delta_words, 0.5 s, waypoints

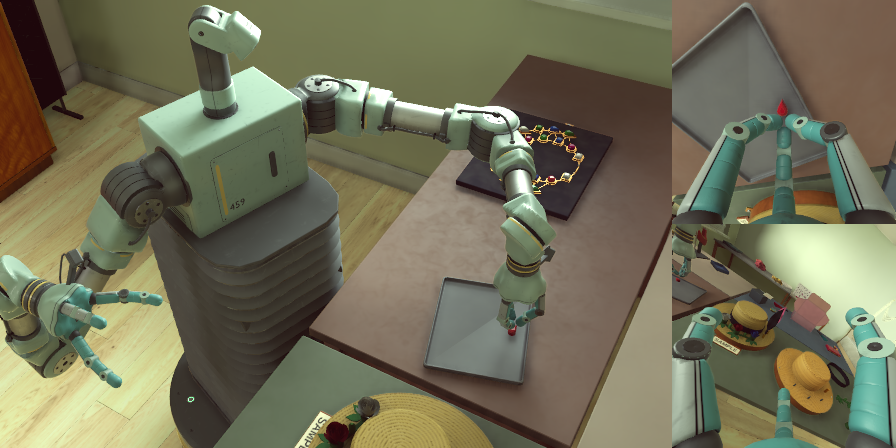R -388 929 765, 90 7 -44, -44 -5 -90, 142, tips 0 -82 147, 71 41 147, -71 41 147. L 281 1171 966, 0 100 0, 96 0 -27, 5, tips 0 11 147, 9 -5 146, -9 -5 146. Base. Camera 1222, -4 68 73, 100 6 0

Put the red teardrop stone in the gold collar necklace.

R right 0 tipaway 0 L right 1 down 23 away 5 ccw 1i500500500m500500500 B500500500
